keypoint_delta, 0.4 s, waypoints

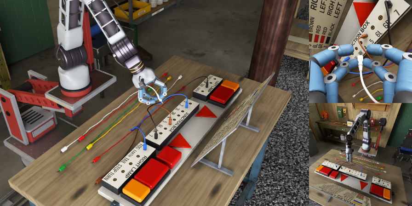R 22 775 1076, 52 85 -7, -85 51 -9, 20, tips 18 -18 131, 18 18 131, -18 11 145, -18 -12 144. Base. Camera 1807, 1 60 80, 100 -1 0

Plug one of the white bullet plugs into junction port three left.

R622496506424535574429514555t500500500i500500500m500481490r500519490 B500500500
